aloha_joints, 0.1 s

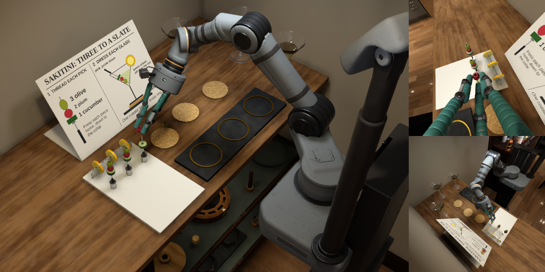R joints 42 -48 40 87 33 68 24, 607 133 160, 5 67 -74, 91 27 30, 21. Torso joints 815. Camera -268 945 1369, 42 -54 -73, -78 -62 1
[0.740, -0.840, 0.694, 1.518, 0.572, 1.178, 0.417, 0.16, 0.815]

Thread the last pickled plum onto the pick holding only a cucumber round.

[0.789, -0.860, 0.745, 1.548, 0.682, 1.182, 0.293, 0.14, 0.815]
